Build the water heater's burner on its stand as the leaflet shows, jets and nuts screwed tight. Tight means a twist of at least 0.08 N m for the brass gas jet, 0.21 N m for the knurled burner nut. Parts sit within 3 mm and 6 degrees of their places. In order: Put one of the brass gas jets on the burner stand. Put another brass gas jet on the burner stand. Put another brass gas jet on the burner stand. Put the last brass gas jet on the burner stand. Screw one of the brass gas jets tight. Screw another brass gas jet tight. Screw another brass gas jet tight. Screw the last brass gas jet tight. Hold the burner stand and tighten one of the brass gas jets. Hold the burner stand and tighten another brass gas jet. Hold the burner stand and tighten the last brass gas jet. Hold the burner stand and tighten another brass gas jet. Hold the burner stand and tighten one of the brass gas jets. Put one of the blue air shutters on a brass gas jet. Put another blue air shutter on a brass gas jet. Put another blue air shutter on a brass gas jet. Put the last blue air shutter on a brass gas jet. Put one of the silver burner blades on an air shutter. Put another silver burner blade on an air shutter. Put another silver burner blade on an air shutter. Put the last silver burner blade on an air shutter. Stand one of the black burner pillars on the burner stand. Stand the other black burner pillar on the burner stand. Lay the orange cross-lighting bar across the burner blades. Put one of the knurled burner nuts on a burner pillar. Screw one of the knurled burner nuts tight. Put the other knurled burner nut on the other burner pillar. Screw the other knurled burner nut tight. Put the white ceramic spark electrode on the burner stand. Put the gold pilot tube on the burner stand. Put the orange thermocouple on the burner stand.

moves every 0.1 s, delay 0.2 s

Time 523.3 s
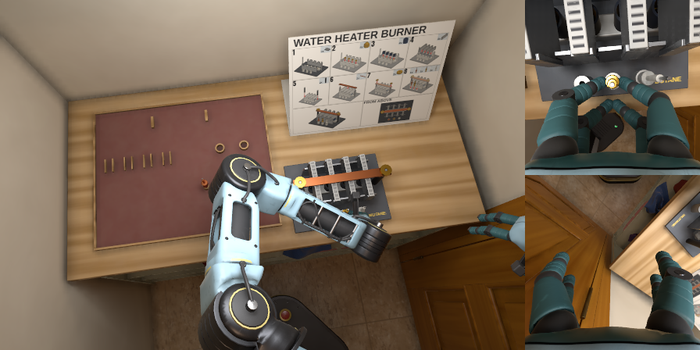C573 R628710276500600500426500567112t519434631i519566631m481566631r481434631e632666200 L554757297498593538600501505013t519514631i519485631m481495631r481507631e486684301

Lt500503500i500497500m500497500r500503500
Lt500505500i500495500m500495500r500505500
Lt500507500i500493500m500487500r500511500
Lt500503500i500496500r500510500
Li500500501
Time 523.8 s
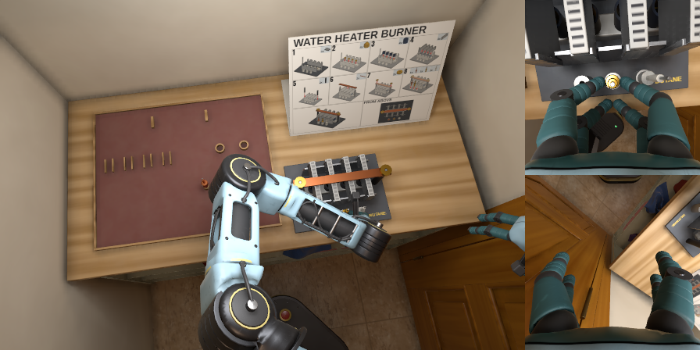C573 R628710276500600500426500567112t519434631i519566631m481566631r481434631e632666200 L554757297498593538600501505019t519518631i519482631m481492631r481510631e486684301

L500499499t500499500i500502500
L500490499t500499500
L500480499r500501500
L499476500
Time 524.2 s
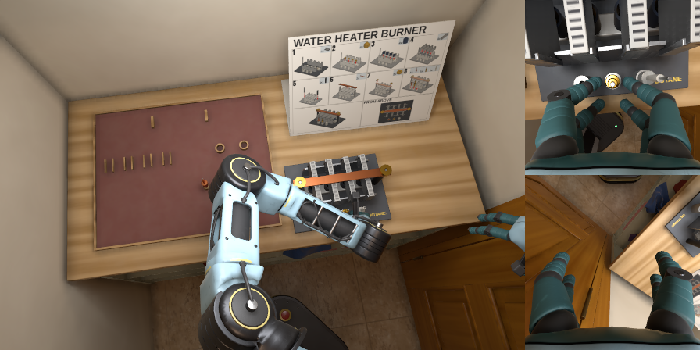C573 R628710276500600500426500567112t519434631i519566631m481566631r481434631e632666200 L554757297498593537600501505025t519521631i519479631m481481631r481519631e486684301

L499477500
L499485500
hold
hold
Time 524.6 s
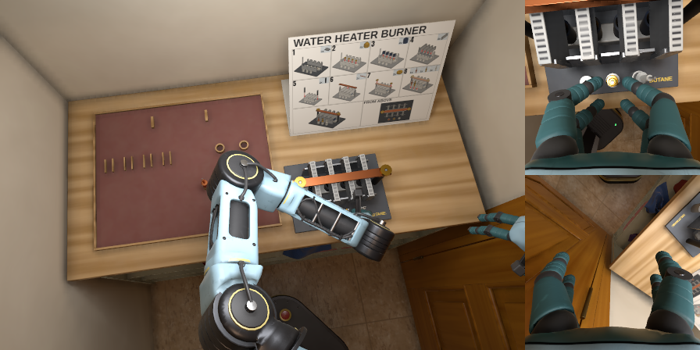C573 R628710276500600500426500567112t519434631i519566631m481566631r481434631e632666200 L554750297498593537600500505024t519520631i519480631m481480631r481520631e485681302

hold
hold
L495480501500497500500t500501500i500499500m500499500r500501500
L487460505500494500500
L468448512500486500500m500499500
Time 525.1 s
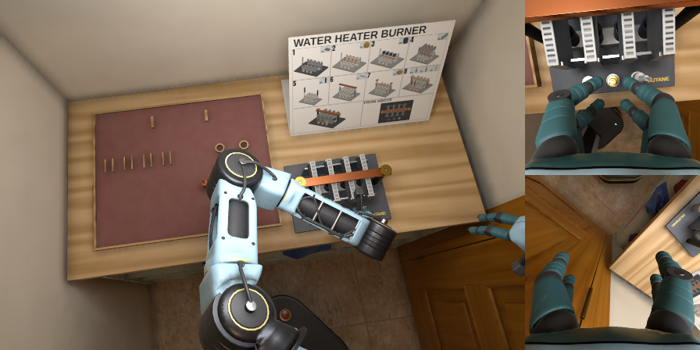C573 R628710276500600500426500567112t519434631i519566631m481566631r481434631e632666200 L554749297498593537600501505024t519520631i519480631m481480631r481520631e485680302

L448452520500478501500
L431466526500471501500
L421481529500466501500
L415495529500465501500
